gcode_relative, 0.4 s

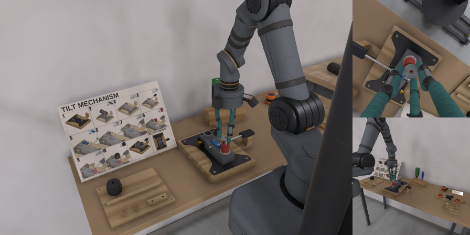R 482 -71 150, 1 1 -100, -97 25 -1, 33. Base. Camera -222 477 772, 77 -38 -52, -47 -88 -5

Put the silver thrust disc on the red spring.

G91 G1 X0.2 Y-1.2 Z-2.2 A0.0 B0.0 C0.0 S25.4
